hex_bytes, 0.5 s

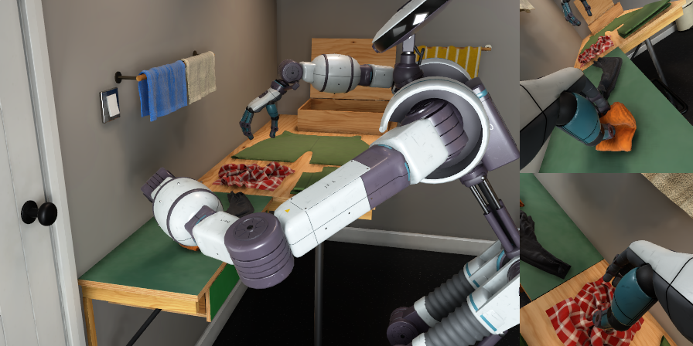R -3 510 2045, 1 100 0, -99 1 -16, 60, tips 21 17 153, 30 98 154, 6 98 154. L -202 676 1526, 4 98 20, -24 21 -95, 10, tips 21 -42 154, 30 -73 154, 6 -72 154. Base. Camera 1491, -1 31 95, 100 2 0

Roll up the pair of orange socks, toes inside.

8008008008008008007E88008008008008008008008008007FC7D47AB6178197E3EFC800800800800800800800800800800800800
